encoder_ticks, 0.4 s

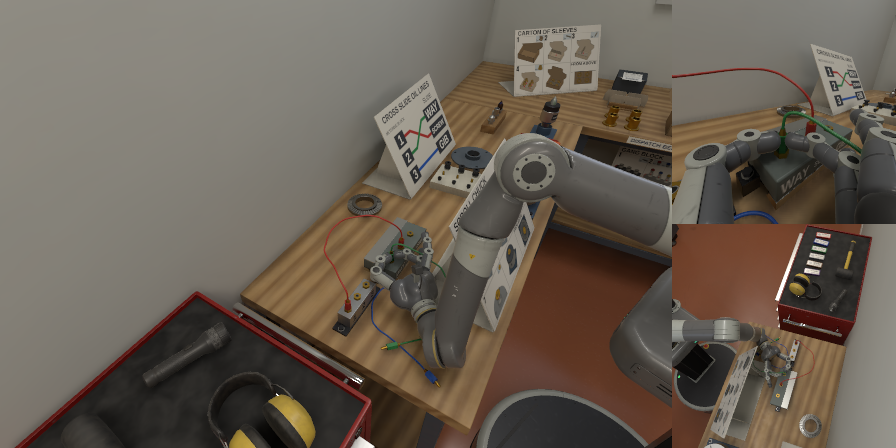R joints -25 69 23 109 101 -134 123, 627 232 70, 93 -36 1, -36 -93 0, 4, tips 0 -16 159, 30 95 176, 0 11 162, -30 95 176. Torso joints 786. Camera 156 743 783, 61 -44 -66, -61 -79 -4
1761,2831,2313,3283,3200,526,3449,4,0,-16,159,30,95,176,0,11,162,-30,95,176,786

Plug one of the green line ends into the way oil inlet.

1754,2825,2313,3284,3209,527,3446,9,0,-20,159,30,96,176,0,14,162,-30,95,176,786
